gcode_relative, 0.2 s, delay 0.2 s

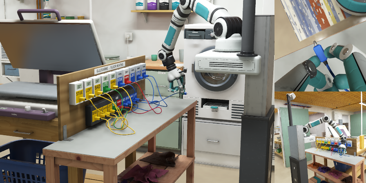R 400 -399 87, -43 -8 -90, 89 15 -44, 39, tips 0 28 100, 17 0 147, 16 22 108, -16 22 108, -7 -2 143. Base. Camera -346 2102 562, 38 -91 -18, -92 -38 0

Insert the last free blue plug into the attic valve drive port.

G91 G1 X0.0 Y11.8 Z10.9 A0.3 B0.1 C-8.4 S38.6
